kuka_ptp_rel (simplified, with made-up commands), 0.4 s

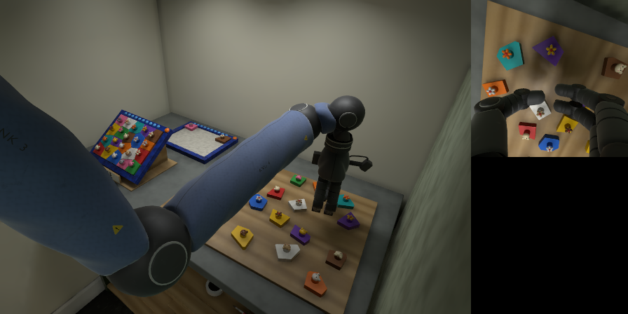R joints 11 26 24 80 61 -112 98, 583 -783 60, 1 0 -100, -99 12 -1, 14, tips 0 -19 159, 15 18 160, -15 18 160. Torso joints 925. Base. Camera -20 -671 563, 82 18 -54, 23 -97 2

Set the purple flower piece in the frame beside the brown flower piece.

PTP_REL {A1 -0.27, A2 -0.18, A3 3.26, A4 -1.65, A5 -0.04, A6 1.56, A7 -2.21}
GRIP(14.2)
